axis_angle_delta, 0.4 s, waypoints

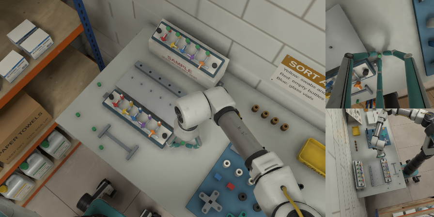R 469 -160 16, -1 0 -100, -87 -49 1, 23, tips 0 -18 200, 16 9 200, -15 9 200. Base. Camera 191 -249 1006, 32 20 -92, 54 -84 0

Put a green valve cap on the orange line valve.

position: 0.0 0.0 -0.4; rotation: 0.45 -0.79 -0.41 0.1; gripper: 1.7; thumb: 0.0 0.5 0.0; index: -0.5 -0.2 0.0; middle: 0.5 -0.3 0.0
base: 0.0 0.0 0.0
